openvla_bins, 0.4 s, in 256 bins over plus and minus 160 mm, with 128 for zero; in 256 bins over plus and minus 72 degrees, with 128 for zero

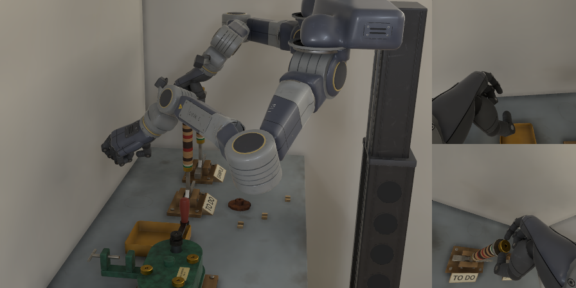R -80 -91 1674, -1 94 34, -88 -16 44, 17, tips 16 24 107, 17 68 109, 7 45 64, -10 43 57, -22 41 52. L -216 34 1447, -9 64 76, 99 -4 15, 24, tips 16 -19 106, 17 -74 108, 7 -43 74, -10 -40 66, -21 -39 59. Base. Camera 782, 1 -94 -34

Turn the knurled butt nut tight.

127 128 128 129 78 109 43 129 128 128 128 129 127 128 128 132 128 128 131 128 127 131 128 128 128 128 128 128 65 128 128 128 128 128 128 128 128 128 128 128 128 128 128 128 128 128 128
